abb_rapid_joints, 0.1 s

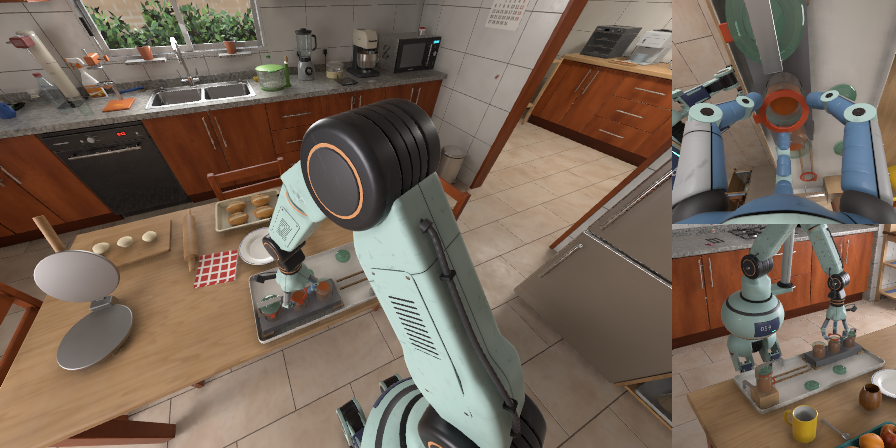R joints -20 27 117 -6 29 67, 392 149 111, 1 0 -100, 74 -67 0, 56, tips 0 -35 147, 32 18 146, -32 18 147. Torso joints 273. Base. Camera 46 176 763, 63 -29 -72, -42 -91 0
MoveAbsJ [-19.7,26.6,116.8,-5.5,28.8,66.8], vmax, fine, tool0;
g_MoveTo 56.3;
Set_thumb [0.0,-35.1,146.6];
Set_index [31.6,18.2,146.4];
Set_middle [-32.0,18.2,146.6];
Set_torso [272.9];
Set_base [0.0,0.0,0.0];

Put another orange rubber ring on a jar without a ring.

MoveAbsJ [-19.8,27.1,116.7,-5.6,28.4,67.5], vmax, fine, tool0;
g_MoveTo 54.3;
Set_thumb [0.0,-34.2,146.5];
Set_index [30.5,17.8,146.3];
Set_middle [-31.1,18.2,146.6];
Set_base [0.2,0.0,0.0];
